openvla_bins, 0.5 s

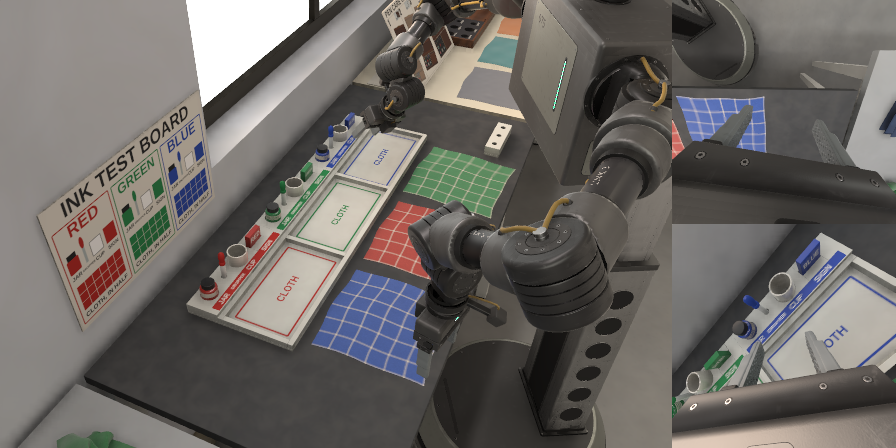R 83 -259 1787, -46 35 82, 82 -20 54, 58. L 177 224 1109, 0 76 65, -60 52 -61, 84. Base. Camera 1075, 0 -76 -65

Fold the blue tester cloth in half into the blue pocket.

127 158 89 97 169 148 127 116 128 146 129 94 98 174 128 128 128
